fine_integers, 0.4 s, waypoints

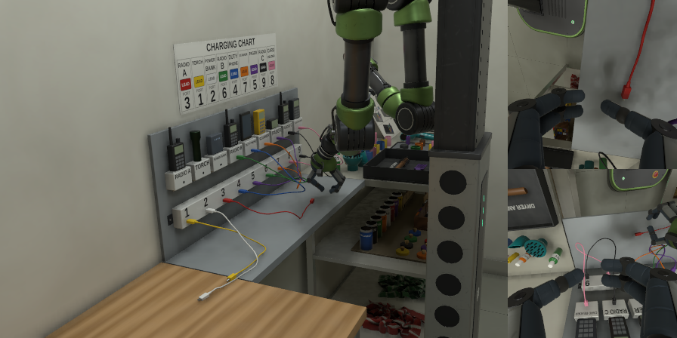R 335 -437 281, 23 0 -97, 1 100 0, 21, tips 0 -19 130, 12 19 130, -12 18 130. L 348 -227 51, -2 -22 -98, 100 8 -4, 21, tips 0 19 129, 12 -18 130, -12 -19 131. Base. Camera -310 1416 646, 48 -83 -27, -87 -49 -6
33451,-43652,28081,86,29124,-33,2119,0,-1949,12964,1151,1911,13035,-1152,1849,13030,34756,-22746,5149,20256,22116,-2653,2052,0,1928,12908,1151,-1789,13050,-1151,-1880,13072,0,0,0

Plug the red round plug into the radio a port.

33431,-43609,28097,84,29122,-28,2111,0,-1944,12970,1151,1896,13024,-1152,1840,13038,36740,-22900,2779,20212,22049,-2682,2059,0,1868,12924,1151,-1770,13064,-1152,-1903,13133,3,0,1
